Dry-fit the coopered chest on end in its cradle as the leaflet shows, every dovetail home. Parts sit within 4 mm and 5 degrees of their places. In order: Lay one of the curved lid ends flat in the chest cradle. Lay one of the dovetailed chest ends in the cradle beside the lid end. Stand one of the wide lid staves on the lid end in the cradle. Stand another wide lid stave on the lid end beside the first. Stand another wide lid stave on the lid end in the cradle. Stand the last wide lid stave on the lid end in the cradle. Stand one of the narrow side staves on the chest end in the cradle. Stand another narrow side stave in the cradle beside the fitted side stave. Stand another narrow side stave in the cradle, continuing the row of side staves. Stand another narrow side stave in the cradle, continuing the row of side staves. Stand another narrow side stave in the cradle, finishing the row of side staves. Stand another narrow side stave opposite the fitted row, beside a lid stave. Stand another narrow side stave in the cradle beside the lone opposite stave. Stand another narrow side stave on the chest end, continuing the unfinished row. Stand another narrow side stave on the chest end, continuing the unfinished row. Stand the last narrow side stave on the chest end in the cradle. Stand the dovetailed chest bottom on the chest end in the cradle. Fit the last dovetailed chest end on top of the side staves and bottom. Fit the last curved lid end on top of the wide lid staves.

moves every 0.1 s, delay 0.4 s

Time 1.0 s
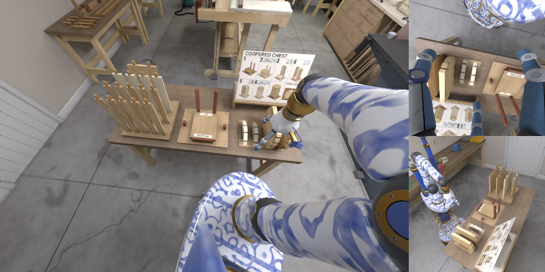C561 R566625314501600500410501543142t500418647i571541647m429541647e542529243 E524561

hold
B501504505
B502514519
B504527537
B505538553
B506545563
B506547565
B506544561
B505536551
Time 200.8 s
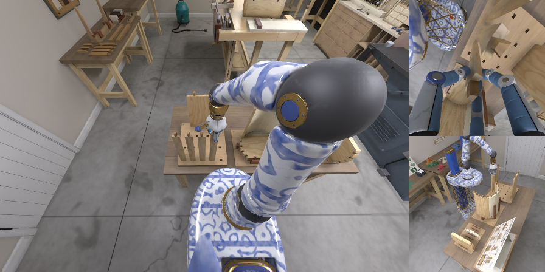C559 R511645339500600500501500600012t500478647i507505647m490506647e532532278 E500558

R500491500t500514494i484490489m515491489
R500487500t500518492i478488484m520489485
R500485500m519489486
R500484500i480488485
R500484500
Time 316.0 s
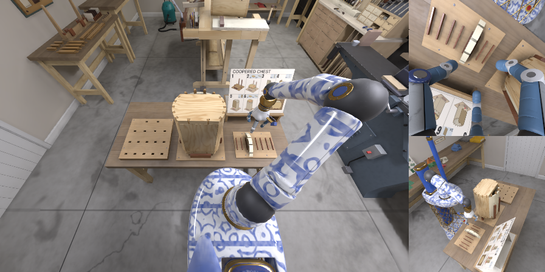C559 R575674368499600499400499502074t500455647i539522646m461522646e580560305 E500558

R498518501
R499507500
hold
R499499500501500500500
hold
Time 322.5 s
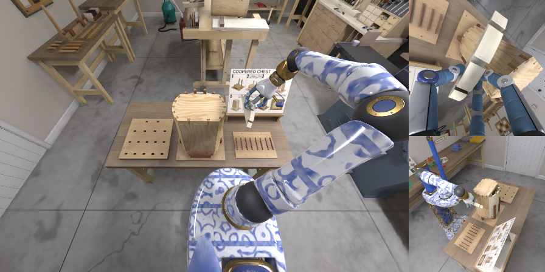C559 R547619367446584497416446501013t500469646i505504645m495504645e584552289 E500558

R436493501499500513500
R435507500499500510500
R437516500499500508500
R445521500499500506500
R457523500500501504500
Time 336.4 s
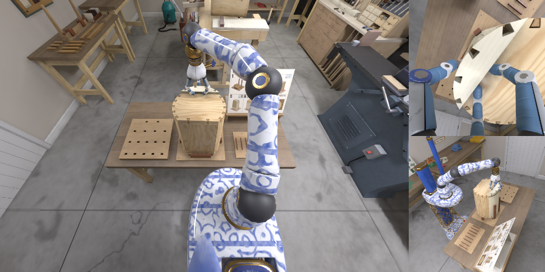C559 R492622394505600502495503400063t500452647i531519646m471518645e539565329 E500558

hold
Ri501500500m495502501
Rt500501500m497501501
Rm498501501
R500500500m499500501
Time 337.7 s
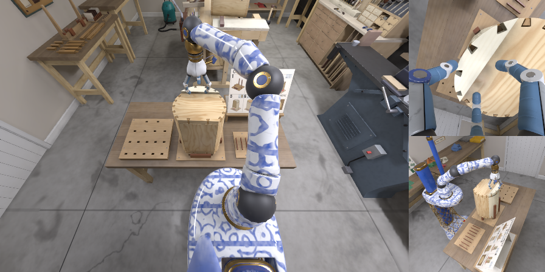C559 R492616391503600501495501400076t500455646i539522646m457524647e542561325 E500558

R500510500
R500509500
R500506500
hold
hold
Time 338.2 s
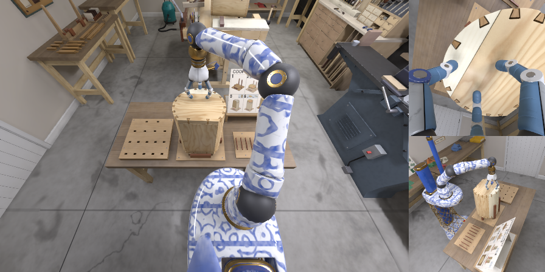C559 R493621387500600500494500400074t500455646i539522646m461523646e546560324 E500558

R501493499i500501501
R502483496501503500500
R507481486505512502500
R512486475508520504500e524470463
R516492469510524505500e525466453
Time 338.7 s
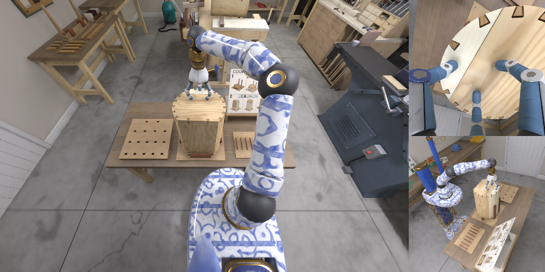C559 R493622386500600500494500400074t500455646i539522646m461522646e546560324 E500558

R515496469510525505500
R515498469509525505500
R515498469509525505500
R514499470508524505500
R512500472507522505500e486481445
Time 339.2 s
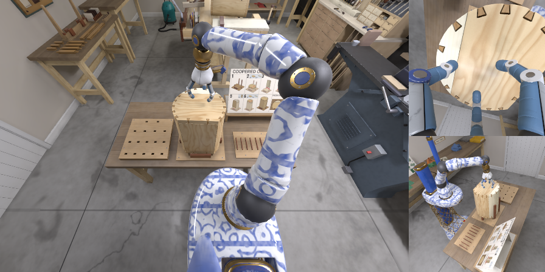C559 R498615376496599513465511407074t500455646i539523647m461522646e554545304 E500558

R513501473507522504500e501490457
R516501472508523504500e518498466
R515499474508522504500
R511498478507518503500
R506498487504511502500
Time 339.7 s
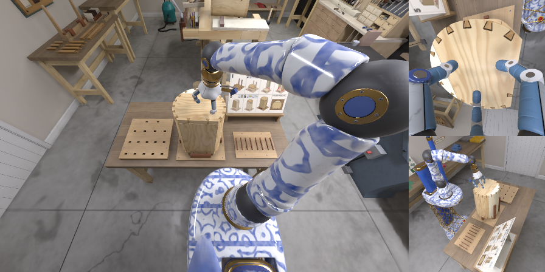C559 R504614361497595531428520433074t500455646i539523647m461522646e551533274 E500558

hold
hold
hold
R500501500
R500509500
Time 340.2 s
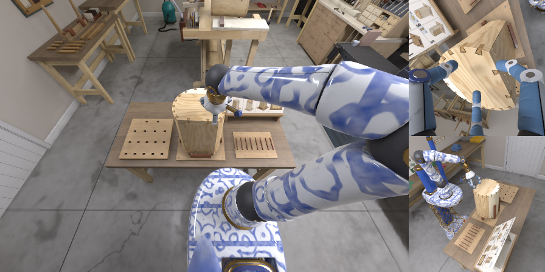C559 R510613351503590543411521460074t500455646i539523647m461522646e559534265 E500558

R501518502
R502520505
R503517508
R504510509e487497502
R503503508e491498501
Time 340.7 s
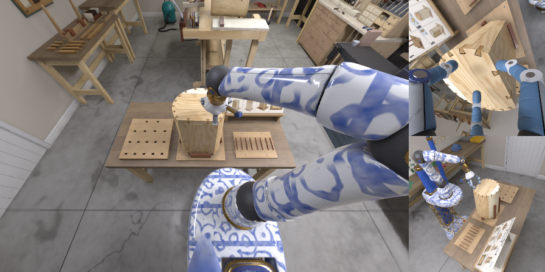C559 R510616351503591542411521460074t500455646i539523647m461522646e557533266 E500558

R503500506e495499501
R503500506e497499501
R503500507i497497499e496499501
R502500507
Ri494494499
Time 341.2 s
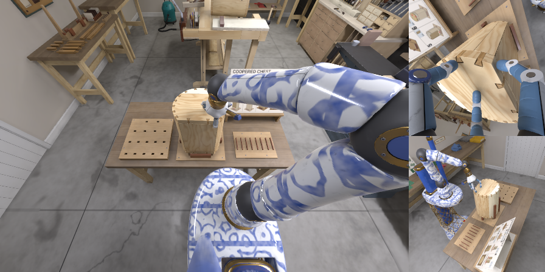C559 R511622354503591542411521460076t500455646i541524647m461522646e552532268 E500558

Ri491492500
Ri489490500
Ri488489500
R501500503i487488500
R502500505i486488499
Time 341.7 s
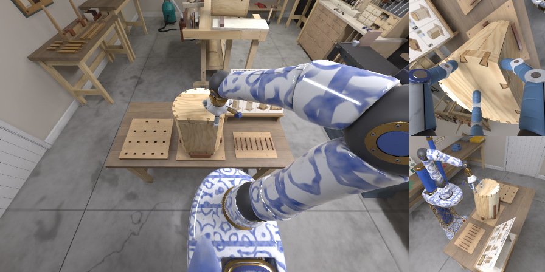C559 R512622356503591541411521460079t500455646i545528646m461522646e551532268 E500558

R503500506i485487499
R503501507i484486499
R503501508i482485498
R502500508i481484498
Ri479483498
Ri477482497
Ri476482497
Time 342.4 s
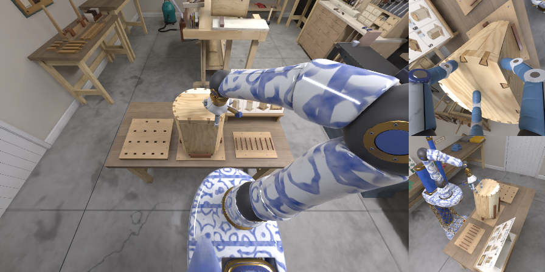C558 R513622357503591541411520460080t500455646i546527646m461522646e550532269 E500558

R500501505i474481496
R497501497i473480495
R494500489i472480495
R493491487i474483494
R494481490
R497476495i485493495e514503495
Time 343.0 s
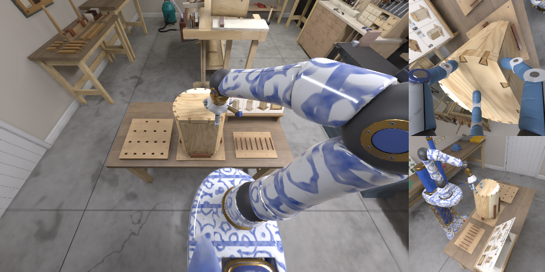C559 R512622356503591541411520460077t500455646i543523647m461522646e551532269 E500558

R499477499i492498497e509502496
R500486499i513511504
R500495500i518514505
R500499501i518512504
Ri510507501
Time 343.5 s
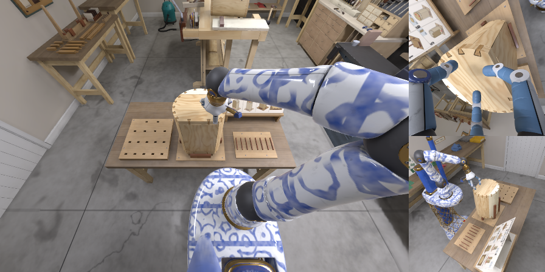C559 R510613351503591542411521460058t500455646i519508641m461522646e558534265 E500558

R500498500
R500488500
R500477500499499500500
R498465501498495499500
R496461503496490498500e503502505
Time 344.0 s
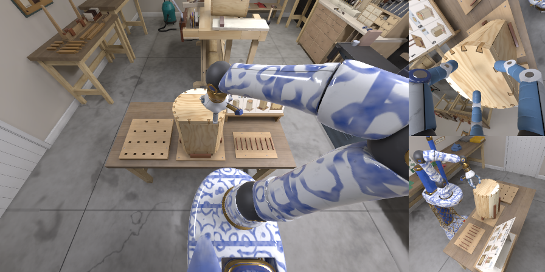C559 R510612351503591542411521460073t500455646i538522646m461522646e559534265 E500558

R494471506494484497500e497500510
R492484508492479496500e492499515
R492491509491476495500
R492493508491476495500
R491493508491476496500
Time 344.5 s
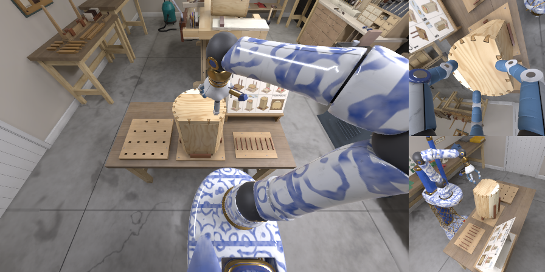C559 R509596353500593537418521447074t500455646i539522646m461522646e561535268 E500558

R491492508491477496500
R492492508491477495500
R492492508491476495500
R492493508491476496500
R492494508492478496500
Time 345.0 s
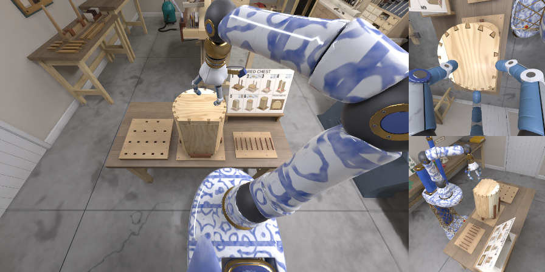C559 R504592357495598518453513413074t500455646i539522646m461522646e555535279 E500558

R493495506493482496500
R494496504495487497500
R497498502498493498500
hold
R500500500500500500500
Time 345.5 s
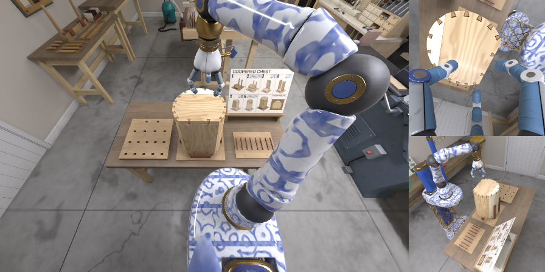C559 R500589360499600502488502401074t500455646i539522646m461522646e553541297 E500558

R500500500
hold
hold
hold
hold
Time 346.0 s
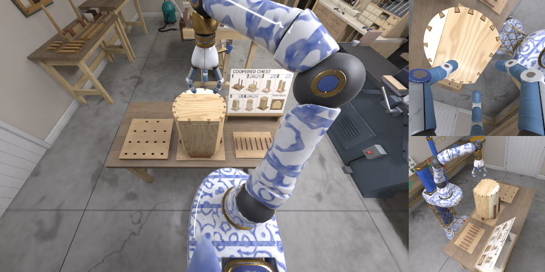C559 R500589361500600500494500400074t500455646i539522646m461522646e552542301 E500558

hold
hold
hold
hold
hold
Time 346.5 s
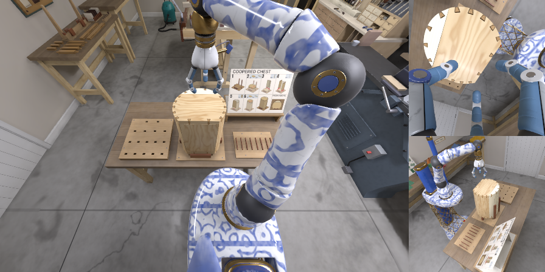C559 R500589360500600500494500400074t500455646i539522646m461522646e552542300 E500558

hold
hold
hold
hold
hold
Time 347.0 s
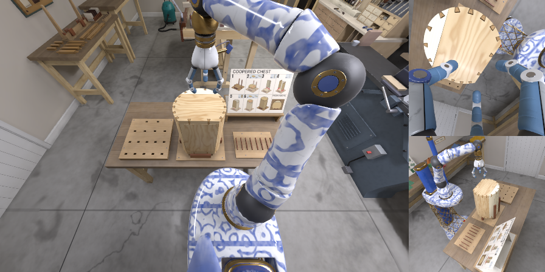C559 R500589360500600500494500400074t500455646i539522646m461522646e552542300 E500558

done
